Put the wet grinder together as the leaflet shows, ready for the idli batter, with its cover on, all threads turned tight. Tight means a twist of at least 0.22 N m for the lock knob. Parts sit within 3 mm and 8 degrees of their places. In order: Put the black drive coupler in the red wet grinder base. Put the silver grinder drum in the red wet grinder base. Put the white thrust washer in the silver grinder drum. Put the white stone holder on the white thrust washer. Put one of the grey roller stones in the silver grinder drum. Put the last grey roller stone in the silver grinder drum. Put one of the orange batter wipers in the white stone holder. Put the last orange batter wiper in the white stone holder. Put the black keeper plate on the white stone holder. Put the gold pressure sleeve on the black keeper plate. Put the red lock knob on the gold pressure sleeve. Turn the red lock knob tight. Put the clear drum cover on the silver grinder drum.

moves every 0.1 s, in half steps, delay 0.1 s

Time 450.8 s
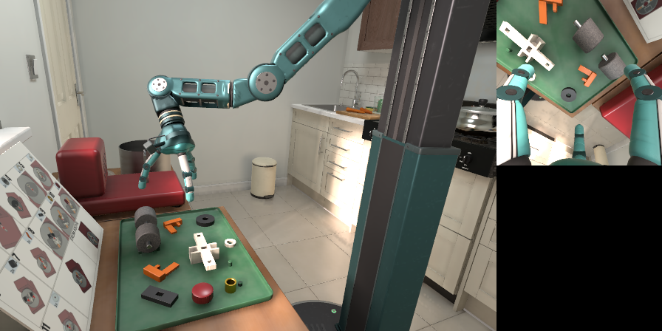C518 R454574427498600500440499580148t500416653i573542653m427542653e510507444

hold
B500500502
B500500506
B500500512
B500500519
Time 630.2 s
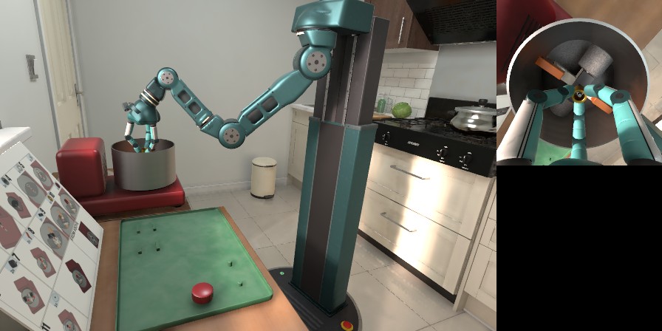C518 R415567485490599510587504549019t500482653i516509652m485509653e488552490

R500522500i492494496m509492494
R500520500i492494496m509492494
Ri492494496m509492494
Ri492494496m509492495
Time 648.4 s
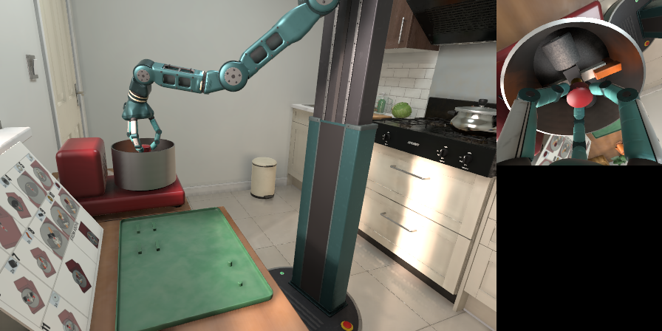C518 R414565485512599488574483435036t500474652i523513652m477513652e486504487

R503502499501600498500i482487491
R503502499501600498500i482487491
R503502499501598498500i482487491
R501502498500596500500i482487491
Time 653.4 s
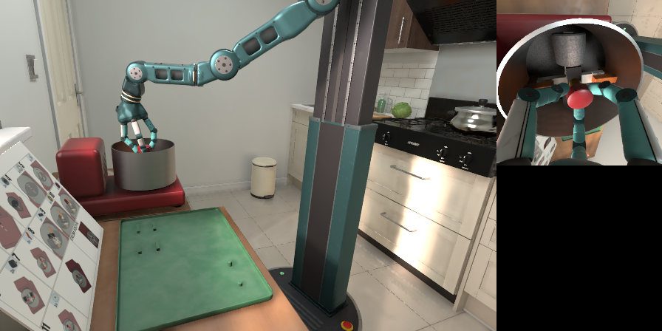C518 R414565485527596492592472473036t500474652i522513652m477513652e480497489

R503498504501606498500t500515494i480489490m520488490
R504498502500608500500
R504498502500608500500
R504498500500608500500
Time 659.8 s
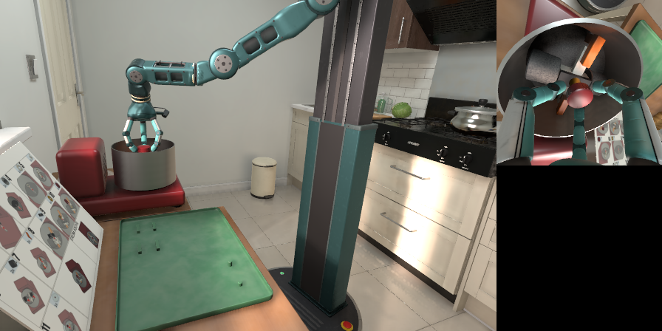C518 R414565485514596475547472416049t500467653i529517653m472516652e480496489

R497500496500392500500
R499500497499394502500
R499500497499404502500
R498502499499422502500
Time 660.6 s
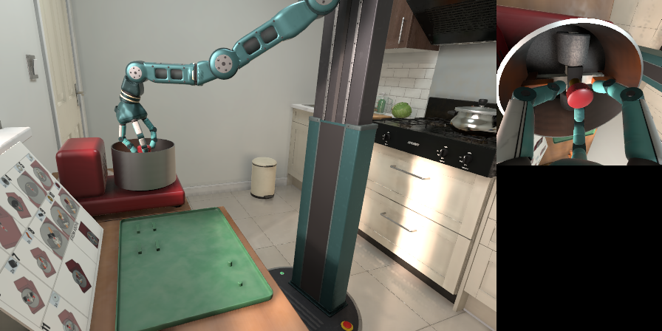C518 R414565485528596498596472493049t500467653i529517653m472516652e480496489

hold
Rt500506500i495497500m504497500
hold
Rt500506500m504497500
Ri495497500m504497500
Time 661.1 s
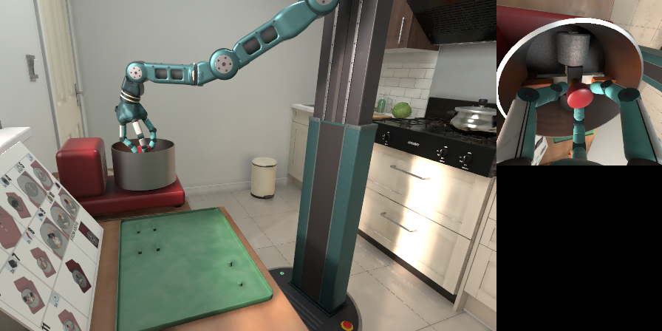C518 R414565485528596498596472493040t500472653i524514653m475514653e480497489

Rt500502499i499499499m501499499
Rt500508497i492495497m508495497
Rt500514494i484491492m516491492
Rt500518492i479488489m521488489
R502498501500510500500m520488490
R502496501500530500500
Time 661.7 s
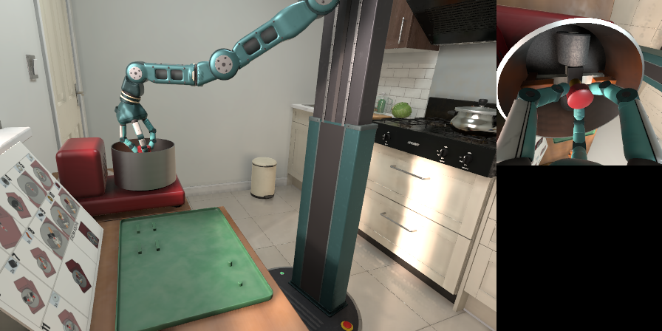C518 R414566485528596497595472491036t500474652i523513652m477513652e480497489

R501496503500556500500
R503496504500584500500
R505496504500602500500
R505498503501608498500
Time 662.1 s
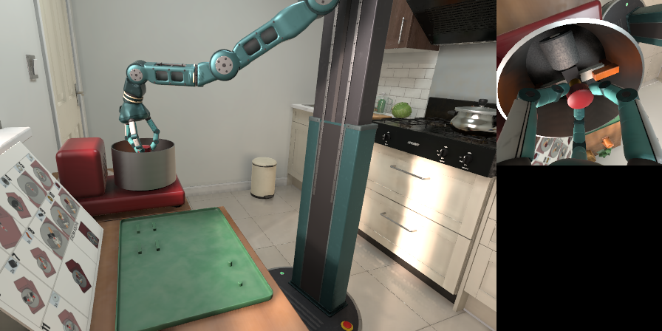C518 R414566485522596483577472442036t500474652i523513652m477513652e481497489

R505498503501608498500
R504496500500608500500
R504496500500606500500
R504496500500608500500
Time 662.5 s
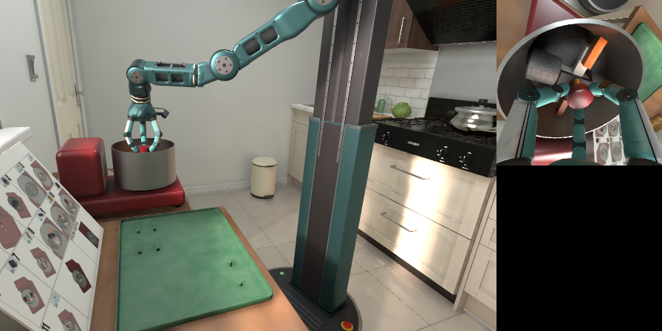C518 R414566485504596472514472405036t500474652i523513652m477513652e480497489

R505496498501608498500
R504496497498606499500
R504498497498606499500
R502496496498608499500
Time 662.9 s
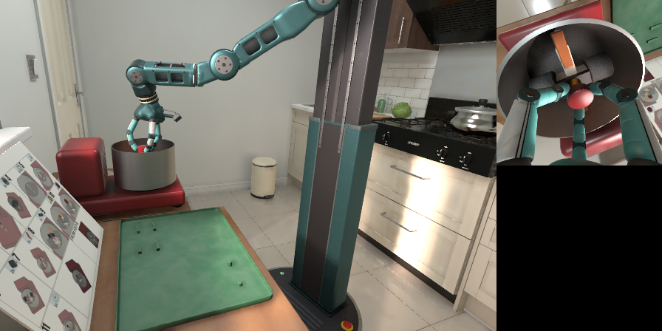C518 R415566485483596477444472422036t500474652i523513652m477513652e480497489

R502496496500608500500
R500498496500608500500
R500498496500608500500
R500496496497608501500
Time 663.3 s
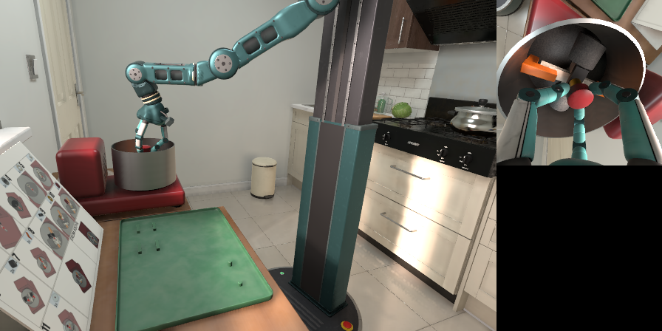C518 R415566485472596497405472485036t500474652i523513652m477513652e479496489

R497496496497608501500
R497498496499606502500
R497498496499608502500
R496496498499608502500
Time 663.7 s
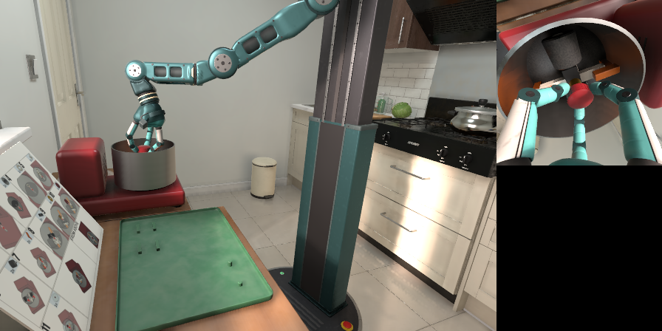C518 R415566485477596517422472555036t500474652i523513652m477513652e480496489

R496496498499608502500
R496498500500608500500
R496498500499608502500
R495496502501608503500
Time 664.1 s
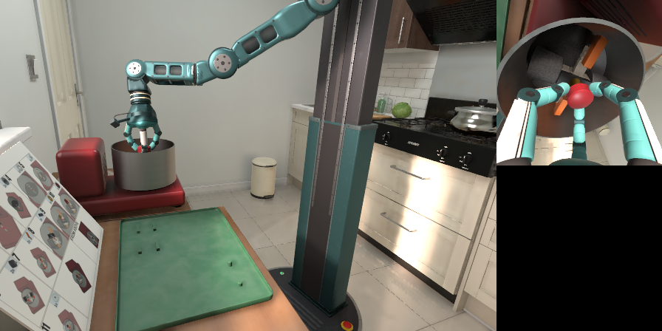C518 R415566484496596528483472594036t500474652i523513652m477513652e479496489

R495496502501598503500
R496498503500578500500
R499498502500550500500
R499496502502524501500
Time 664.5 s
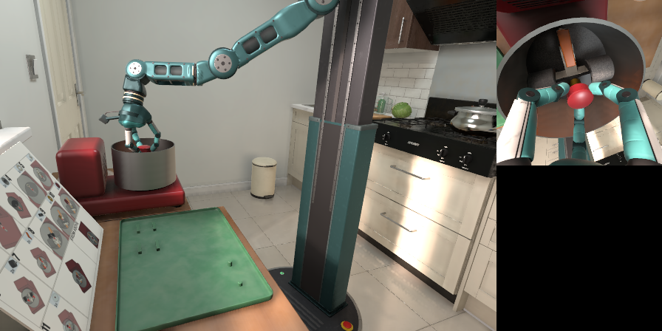C518 R414566484512596525539472588036t500474652i523513652m477513652e479496489

hold
hold
Rt500513495i484491493m516491493
Rt500505499i494496498m506496498
Rt500499500i501500500m499500500
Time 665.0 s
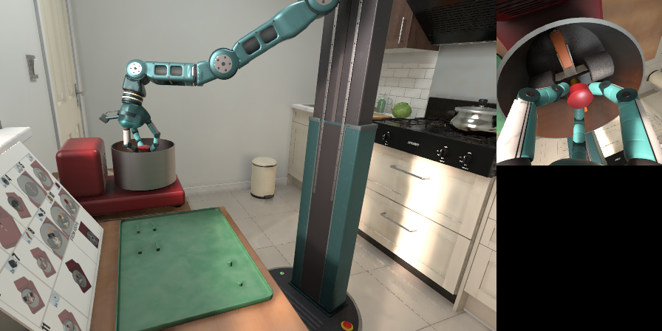C518 R414566484512596526540472587037t500473652i523513652m477514652e480496489

Rt500499500
R500498500500500500500t500499499i501501499m499501499
Rt500499499i502501499m499501499
Rt500497500i503502500m497502500
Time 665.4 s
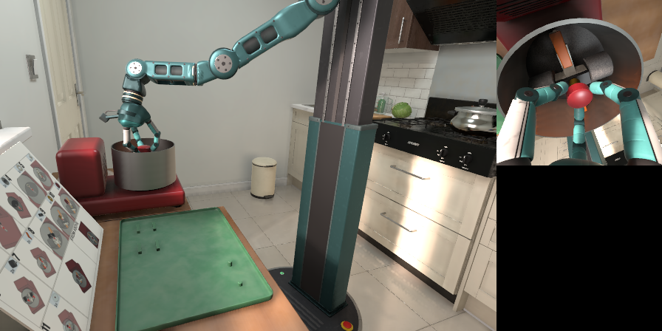C518 R414565485512596526540472587042t500471652i525514652m474515652e480496489

Rt500497500
hold
Ri502501500
R503502499500496500500t500499500
R503500499500480500500
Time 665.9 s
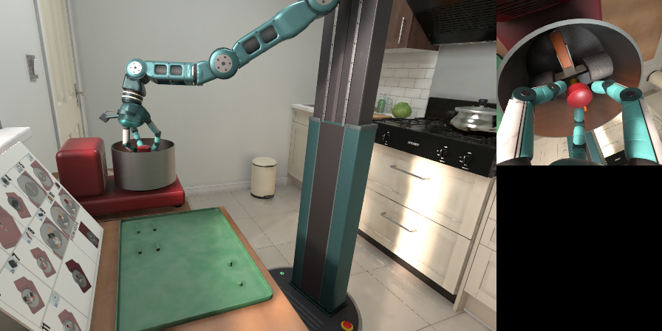C518 R414565485512596526540472587048t500468652i528516652m472516652e480496489

R503500499500458500500
R503500499500430500500
R504500500500406500500
R504500500500396500500
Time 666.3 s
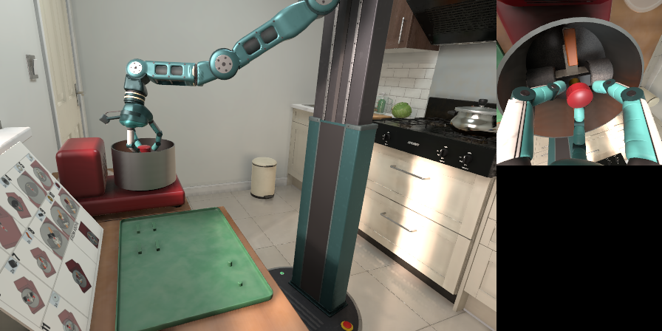C518 R414566485501596529505471596049t500467652i528516652m472516652e480497489

R504500502500394500500
R504500502501392498500
R503498504501392498500
R503498504500392500500
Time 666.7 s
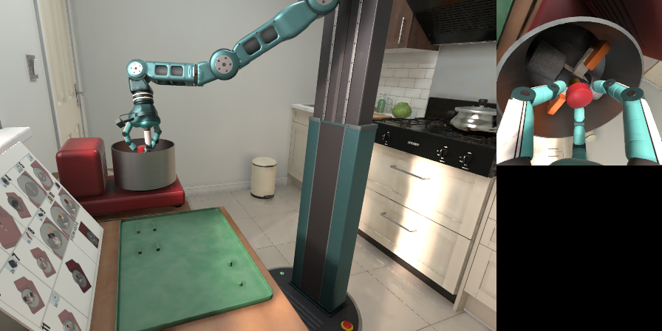C518 R415566485481596522436471571049t500467652i528516652m472516652e480496489

R503500504500394500500
R503500504501394498500
R501498503501392498500
R499500502500392500500
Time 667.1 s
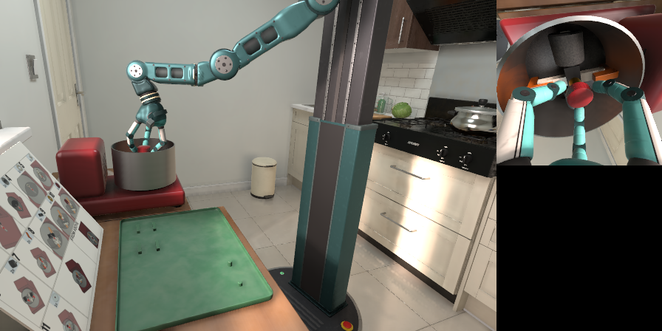C518 R415566485471596502404471506049t500467652i528516652m472516652e480496489

R499500502500392500500
R499500502501392498500
R496500503500392500500
R497500501500392500500
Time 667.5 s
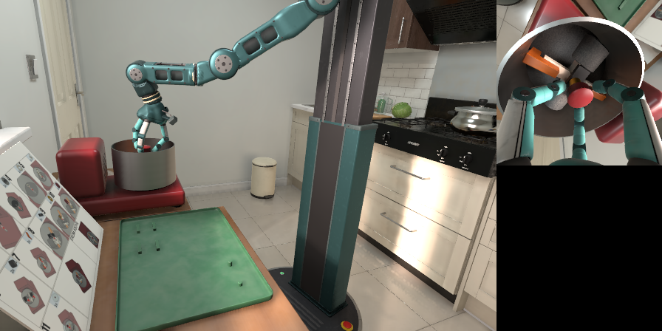C518 R415566485479596481428471437049t500467652i528516652m472516652e479496489

R497500501502392501500
R496500500502392501500
R498500499500394500500
R496500498500394500500
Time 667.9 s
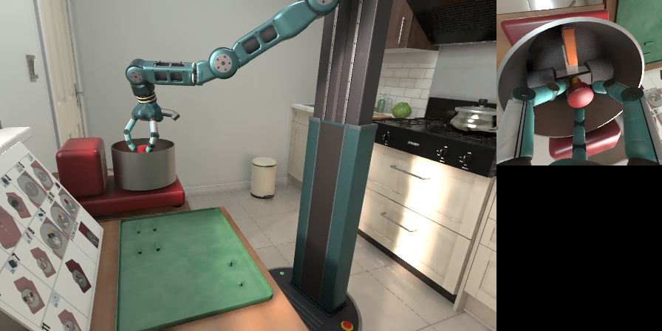C518 R414566485498596471493471404049t500467652i528516652m472516652e479496489

R496500498499392502500
R496500498499392502500
R498500499501392503500
R499500497502392501500
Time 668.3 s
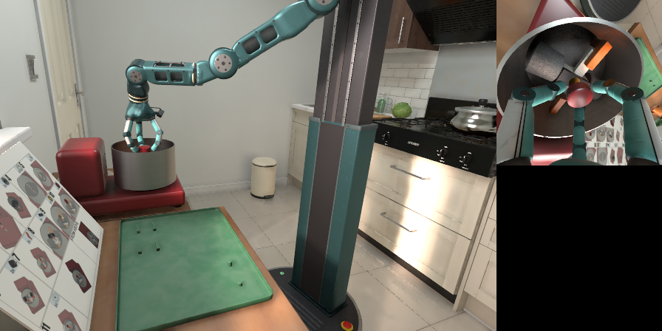C518 R414566485521596480569471434049t500467652i528516652m472516652e480496489

R500500496500396500500
R497500496499414502500
R498500499499436502500
R500500500500462500500
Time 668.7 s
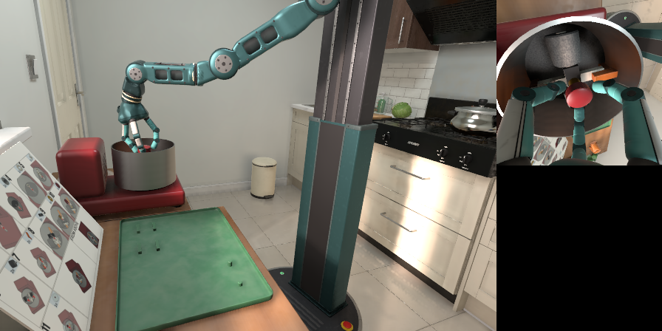C518 R414566485528596495594472482049t500467652i528516652m472516652e480497489

hold
hold
R500500500
Rt500502500i499500500m501499500
Rt500504500i497498500m504498500
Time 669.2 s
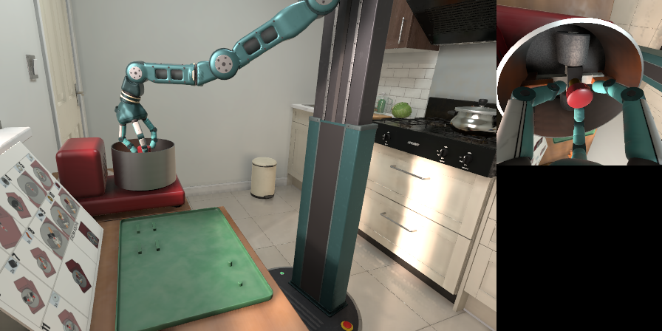C518 R414566485528596498596471493049t500468652i528516652m472516652e480496489

Rt500504500
Rt500504500i497498500m504498500
Rt500504500i497498500m504498500
Rt500499500i497498501m499500500
Rt500501500i500500501m501499500
Rt500507498i493496498m508495497
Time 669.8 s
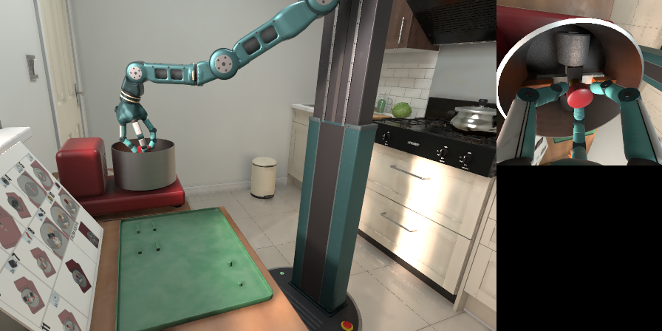C518 R414566485528596498596472493040t500472653i525514653m475514653e480496489

Rt500514495i486492493m517490493
Rt500517493i480489489m521488489
R500500500500502500500i481489490
R502498501500520500500m520488490
R502498501500542500500t500511496i487492494m515491493
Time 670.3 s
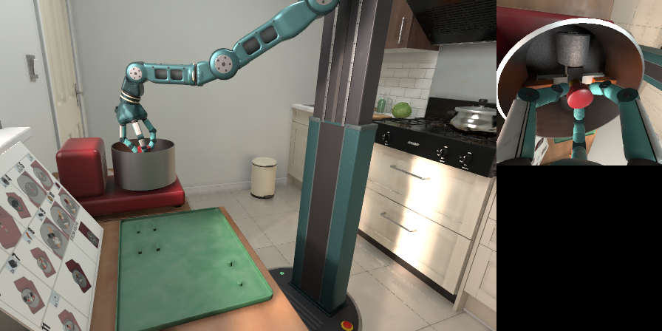C518 R414566485528596496595472488037t500473652i523513652m477513652e480497489

R503498504500570500500t500510496i488493494m514492494
R503498504500592500500
R503500504501604498500
R504498502501608498500t500512496i485492494m516490493
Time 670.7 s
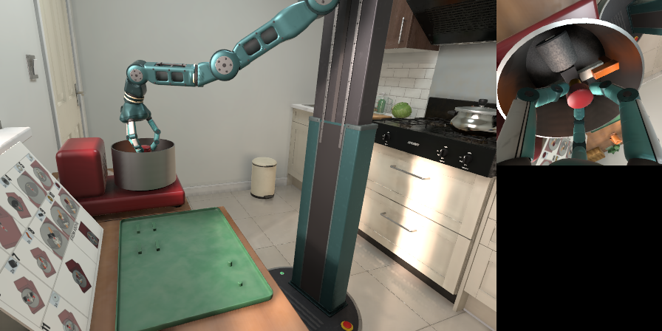C518 R414566485521596481571472435038t500473652i524514652m477513652e480497489

R505498503500608500500t500514495i483490492m518489491
R504498500500608500500t500516494i481489491m520488490
R504498500500608500500t500514495i484491493m518489492
R505498498501608498500i483490492m519489491
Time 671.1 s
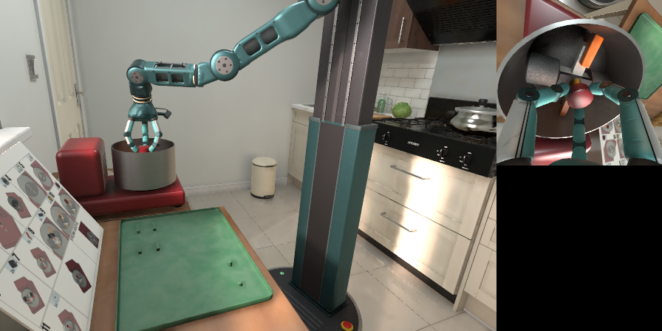C518 R415566486501596472505472404037t500473652i523513652m477513652e480497489

R504498497498608499500t500515494i481489491m520488490
R504498497498608499500
R502498496498606499500
R502498496498606499500
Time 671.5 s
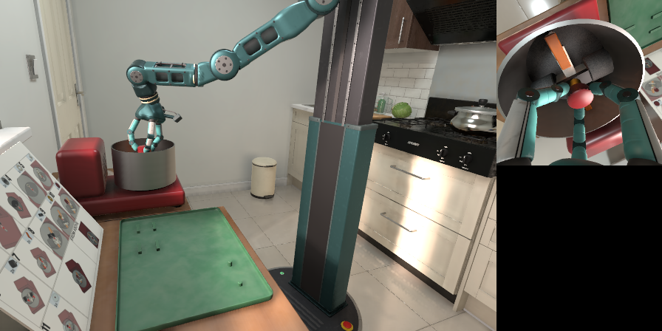C518 R415566485481596479436472429037t500473652i523513652m477513652e480497489

R502498496500608500500
R500498496500608500500
R500498496498608499500
R499498497497608501500
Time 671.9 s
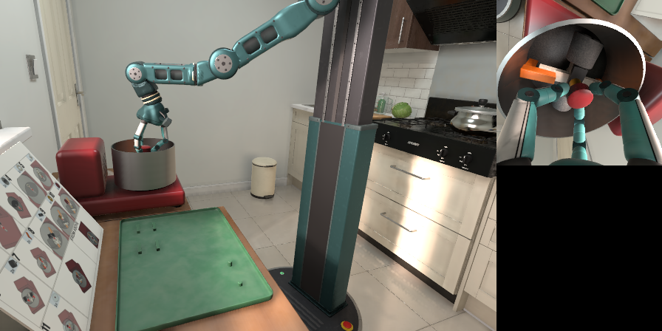C518 R415566485472596499404472494037t500473652i523513652m477513652e479496489

R497498496499608502500
R497498496499608502500
R496498498499608502500
R496498498499608502500
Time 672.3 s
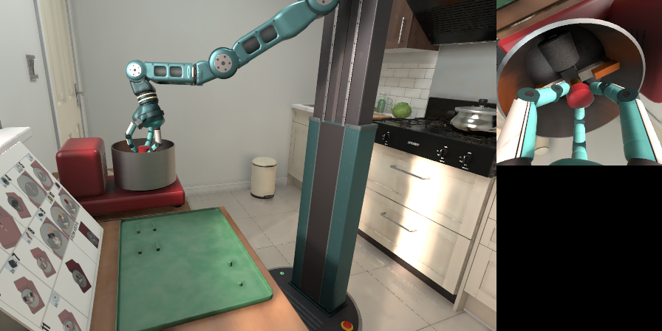C518 R415566485479596519428472563037t500473652i523513652m477513652e479496489

R496498500500608500500
R496500500500608500500
R496498500499608502500
R496498503501604503500
